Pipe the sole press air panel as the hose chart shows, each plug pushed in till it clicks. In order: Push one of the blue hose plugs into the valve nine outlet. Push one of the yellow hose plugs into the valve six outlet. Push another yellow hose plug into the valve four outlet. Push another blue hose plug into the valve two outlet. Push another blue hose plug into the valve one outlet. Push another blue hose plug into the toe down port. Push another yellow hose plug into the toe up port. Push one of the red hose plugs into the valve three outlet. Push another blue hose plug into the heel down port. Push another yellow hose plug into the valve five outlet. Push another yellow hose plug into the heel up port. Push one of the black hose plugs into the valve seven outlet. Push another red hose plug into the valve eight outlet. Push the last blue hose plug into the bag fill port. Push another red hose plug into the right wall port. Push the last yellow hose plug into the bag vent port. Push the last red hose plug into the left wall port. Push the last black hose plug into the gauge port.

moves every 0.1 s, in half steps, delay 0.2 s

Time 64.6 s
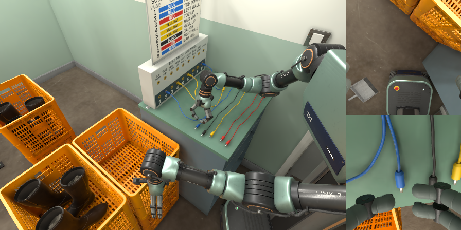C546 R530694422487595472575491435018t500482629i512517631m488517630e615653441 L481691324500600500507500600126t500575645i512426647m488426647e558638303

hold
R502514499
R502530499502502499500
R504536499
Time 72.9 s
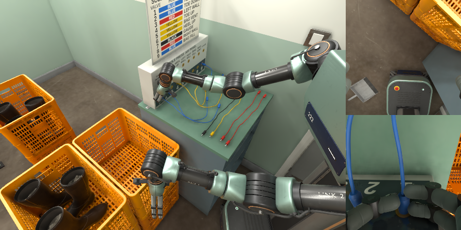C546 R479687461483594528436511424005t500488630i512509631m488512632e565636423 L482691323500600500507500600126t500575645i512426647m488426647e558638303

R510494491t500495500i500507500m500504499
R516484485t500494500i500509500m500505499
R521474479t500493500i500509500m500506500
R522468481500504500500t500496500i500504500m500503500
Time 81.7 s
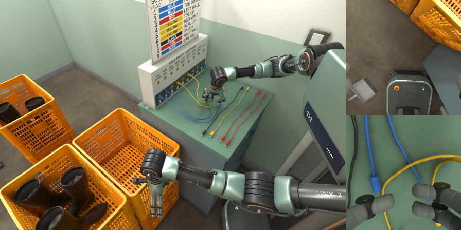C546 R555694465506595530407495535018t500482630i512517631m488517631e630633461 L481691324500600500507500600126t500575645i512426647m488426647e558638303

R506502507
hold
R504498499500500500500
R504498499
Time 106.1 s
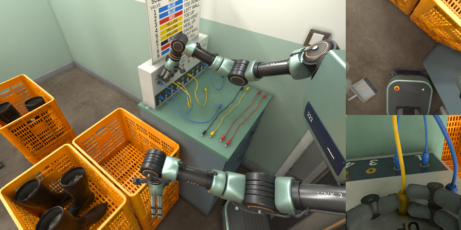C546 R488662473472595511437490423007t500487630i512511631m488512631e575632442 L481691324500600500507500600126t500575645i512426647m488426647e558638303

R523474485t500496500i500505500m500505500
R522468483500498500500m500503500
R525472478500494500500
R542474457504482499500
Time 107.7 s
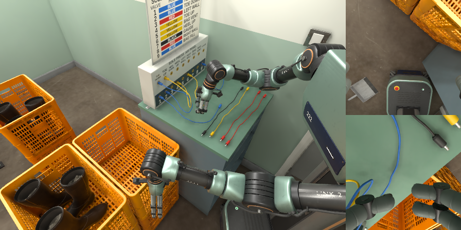C546 R528679427472596493511496401018t500482630i512517631m488517631e617648448 L481691324500600500507500600126t500575645i512426647m488426647e558638303

R505508494
hold
hold
R501492498 L503494497
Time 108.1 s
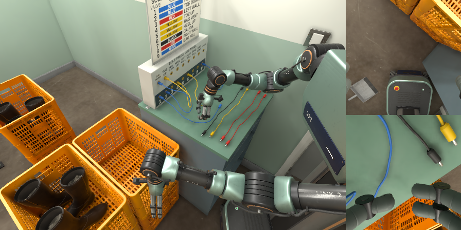C546 R529685424473596488520493402018t500482630i512517631m488517631e620650445 L481691324500600500507500600126t500575645i512426647m488426647e558638303

R501480498e497484497 L503480497e498480499
R502466499e499468496 L501464498e498462499
R504458499e499458496 L502456499e498452499
R504466499e499470496 L504468499e498464499
R503480497e497484497 L503482497e498478499
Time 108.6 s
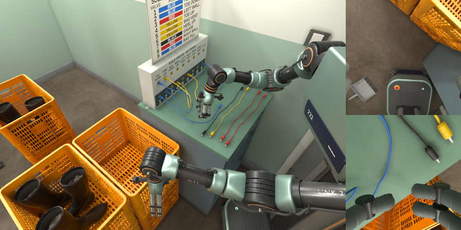C546 R529681424473596488520493402018t500482630i512517631m488517631e620647446 L481687324500600500507500600126t500575645i512426647m488426647e558635303

hold
hold
hold
hold
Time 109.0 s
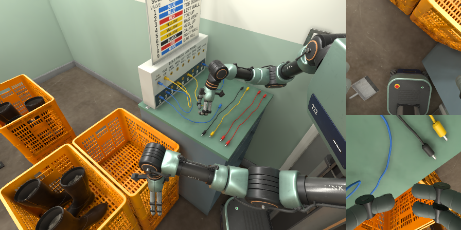C546 R530677424473596488520493402018t500482630i512517631m488517631e621642445 L481684324500600500507500600126t500575645i512426647m488426647e558630303

R505488496500498500500
R510480493500494500500
R527478480502484501500
R548484463502472501500
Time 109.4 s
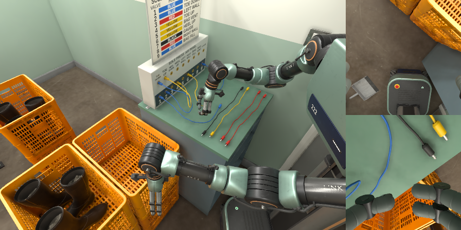C546 R530676424474596488520493402018t500482630i512517631m488517631e621642446 L481683324500600500507500600126t500575645i512426647m488426647e558630303

R570502446502460501500
R585520436502452501500
R591538432500448500500
R585552436498448499500
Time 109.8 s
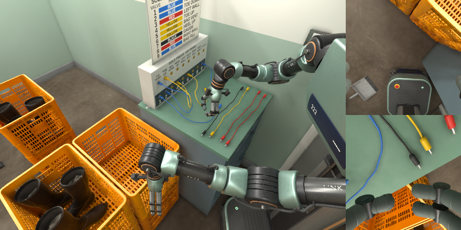C546 R538674417475596484537495407018t500482630i512517631m488517631e626639449 L481684324500600500507500600126t500575645i512426647m488426647e558630303

R570564448497452497500
R555570459495456497500
R535562475497470497500
R516546489498486499500
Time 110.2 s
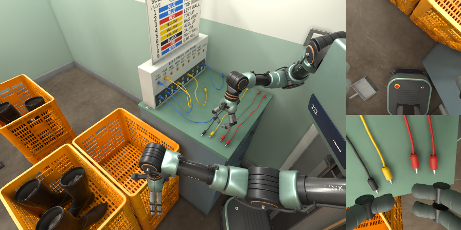C546 R555685405483596476568494427018t500482630i512517631m488517631e640643442 L481683324500600500507500600126t500575645i512426647m488426647e558630303

R505522496
R502506499500498500500
hold
hold
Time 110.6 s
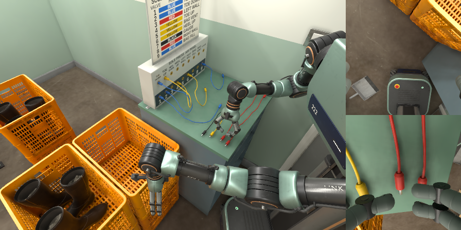C546 R560695401488595472577491437018t500482630i512517631m488517631e645647434 L481684324500600500507500600126t500575645i512426647m488426647e558630303

R504516499500502500500
R504534499
R504538499
R501532498502502499500
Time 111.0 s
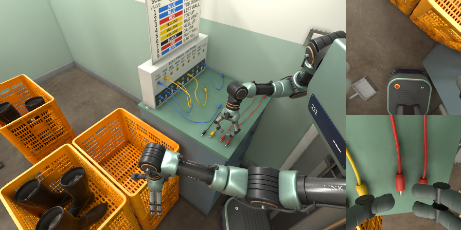C546 R560696402488595472577492437018t500482630i512517631m488517631e645647433 L481683324500600500507500600126t500575645i512426647m488426647e558630303

R501526498
R501518498500500500500
R502508499
hold
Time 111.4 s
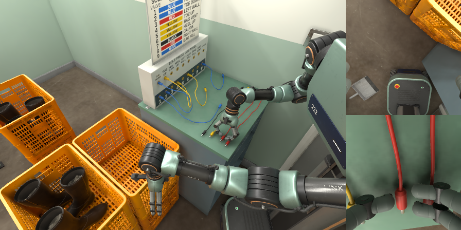C546 R560704401488595473577491436018t500482630i512517631m488517631e646650427 L481683324500600500507500600126t500575645i512426647m488426647e558630303

L502498499
hold
hold
Rt500506500i500496500m500496500
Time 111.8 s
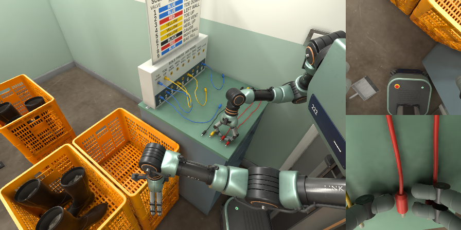C546 R560704401488595472577491437018t500482630i512517630m488517630e646650427 L481684324500600500507500600126t500575645i512426647m488426647e558630303

R502500499t500507500i500495500m500495500
hold
Rt500504500i500496501m500496501
Rt500498499i500496500m500501500
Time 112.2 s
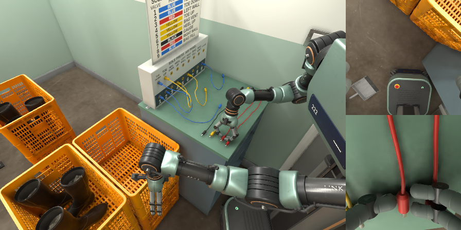C546 R560704401488595472577491437011t500486630i512514630m488514630e646650427 L481683324500600500507500600126t500575645i512426647m488426647e558630303

Rt500506496i500495498m500494497
R502500499t500513490i500489494m500488493
R502498499t500519486i500485490m500484490
R502486501i500485491
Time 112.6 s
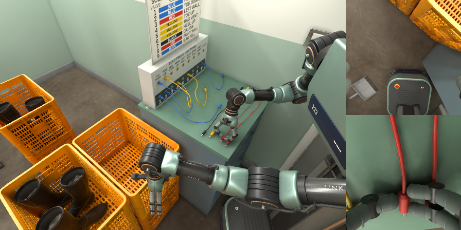C546 R560704401488595472577491437008t500487629i512511630m488513630e646650427 L481683324500600500507500600126t500575645i512426647m488426647e558630303

R504476501t500517488i500486492m500484492
R502474499500502500500t500514491i500489494m500487494
R492476494500506500500
R460470478500516500500
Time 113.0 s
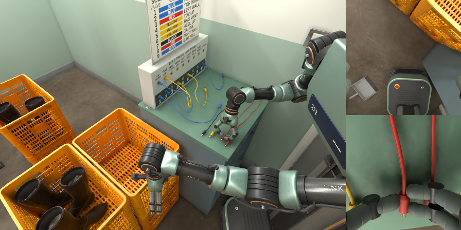C546 R560702402488595472577491437007t500488629i512511630m488513630e646649429 L481683324500600500507500600126t500575645i512426647m488426647e558630303

R426460461498524501500
R403458453496526501500t500515490i500488493m500486492
R394458450496526501500t500514491m500487493
R392460452496524499500
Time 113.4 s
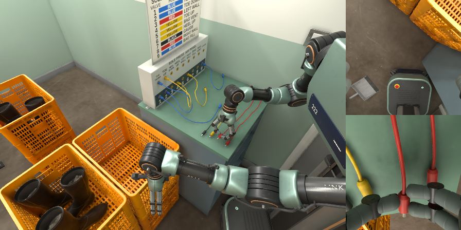C546 R553696398485595473570491429007t500488629i512511631m488512631e639654422 L481683324500600500507500600126t500575645i512426647m488426647e558630303

R392458457494524500500
R393458462494526500500
R392458467496528499500
R394454472496528499500
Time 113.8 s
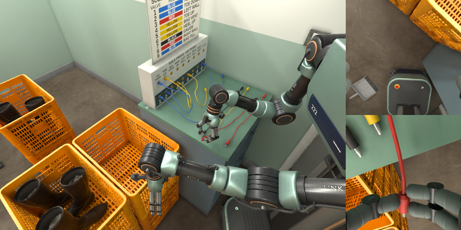C546 R530688389481594472557487419007t500488630i512511631m488512631e616660403 L481684324500600500507500600126t500575645i512426647m488426647e558630303

R394450479496530499500t500515490m500486492
R391442490496532499500t500517488i500486492m500485491
R394440502496534499500t500515490i500488493m500486492
R404434520498538499500t500517488i500486492m500484491
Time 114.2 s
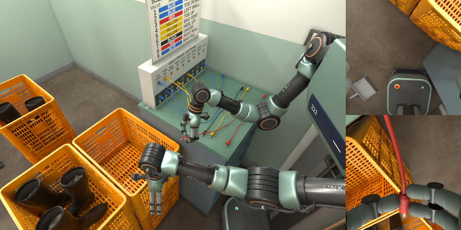C546 R507679383476593473539484409007t500488630i512511631m488512631e594655393 L481683324500600500507500600126t500575645i512426647m488426647e558630303

R411428538499542496500i500487492
R430426560501544496500t500515490i500488493m500486493
R450432579503542495500
R472436598505540494500
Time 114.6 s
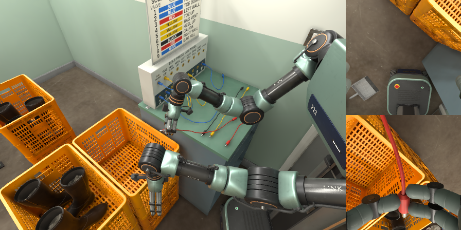C546 R486666387472593478513481403006t500488630i512511631m488512631e575645395 L481684324500600500507500600126t500575645i512426647m488426647e558631303

R491444607505536496500
R510456612508534498500
R523466614509532495500
R531476614509528495500
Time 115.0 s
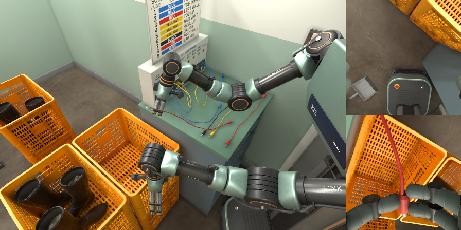C546 R478654406471595488485483403006t500488630i512511631m488512631e566636406 L481684324500600500507500600126t500575645i512426647m488426647e558631303

R537486612508526498500
R544498614510524497500
R547506611510522497500
R550516608510520497500
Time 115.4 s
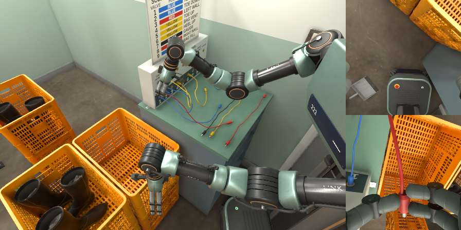C546 R484649430472596500464489407006t500488630i512511631m488512631e568633421 L481684324500600500507500600126t500575645i512426647m488426647e558631303

R552526606508520498500
R550542600508520498500
R548556594506518498500
R543572583506516500500
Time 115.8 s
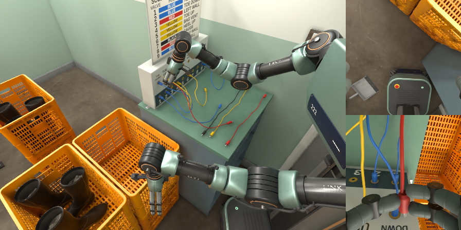C546 R493652453475596510450496413006t500488630i512511631m488512631e578633436 L481683324500600500507500600126t500575645i512426647m488426647e558631303

R536586573506514500500
R527602557504510501500
R516604541t500516489i500487492m500485491
R509590524502502499500
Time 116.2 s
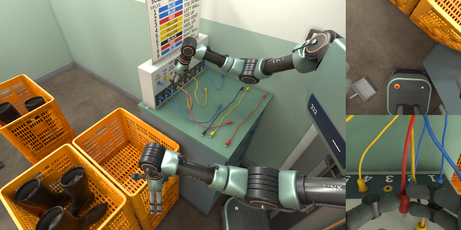C546 R502667471477596516440499420006t500488630i512511631m488512631e590633445 L481683324500600500507500600126t500575645i512426647m488426647e558631303

R503566510t500517488i500486492m500484491
R501532502t500519486i500484490m500483489
R501510498t500516489i500487492m500485491
Rt500515490i500488493m500486492
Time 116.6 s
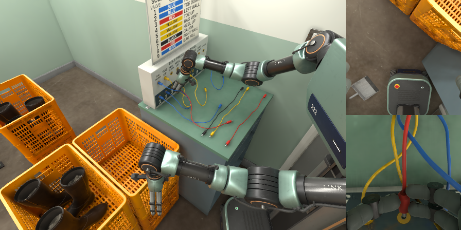C546 R504686478478596518439500421006t500488630i512511631m488512631e593636444 L481684324500600500507500600126t500575645i512426647m488426647e558630303

hold
hold
R493490506499500498500
R485486513497498497500
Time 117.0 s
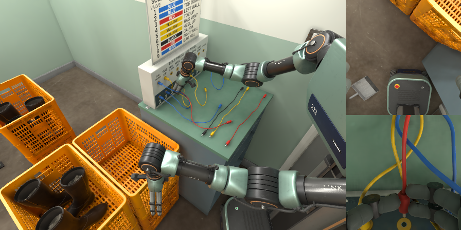C546 R504687478477596518439500421006t500488630i512511631m488512631e593637443 L481683324500600500507500600126t500575645i512426647m488426647e558631303

R485488513
R490498509
R495502506
R495502506
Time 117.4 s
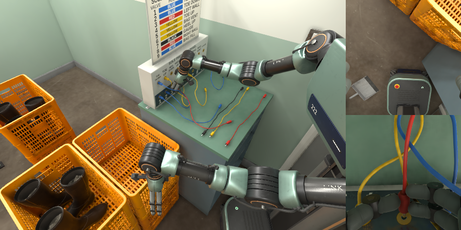C546 R501686480479596516439500421006t500488630i512511631m488512631e589634443 L481684324500600500507500600126t500575645i512426647m488426647e558630303

R493500506
R492498507
R490498507
R488496510t500516489i500487492
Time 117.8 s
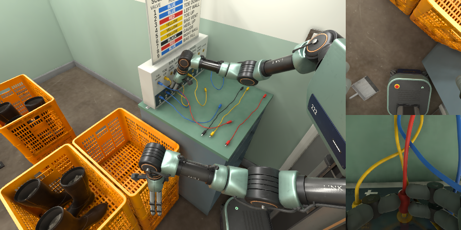C546 R500687481479596516439500420006t500488630i512511631m488512631e586633443 L481683324500600500507500600126t500575645i512426647m488426647e558631303

R485496513t500517488i500486491m500484491
R485498513t500519486i500484490m500482489
R483496513t500520485i500483489
R483496513
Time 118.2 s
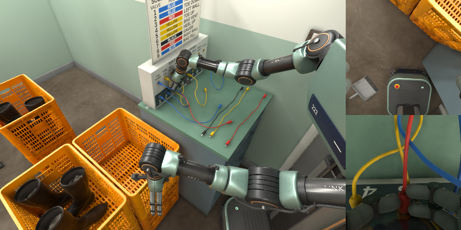C546 R498687483479596516439500420006t500488630i512511631m488513631e583632442 L481683324500600500507500600126t500575645i512426647m488426647e558630303

R483496513
R488496510
hold
hold
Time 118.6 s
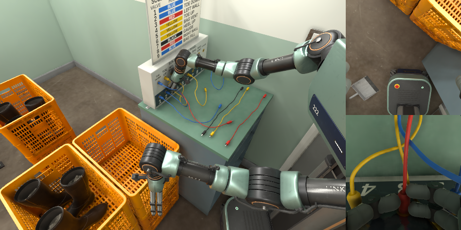C546 R497687484479597516440500420006t500488630i512511631m488512631e581630441 L482683324500600500507500600126t500575645i512426647m488426647e558630303

R495496506i500484489
R500496500t500514489i500489492m500487492
R507496496t500503496i500498496m500497496
R512494490t500495500i500505499m500504499
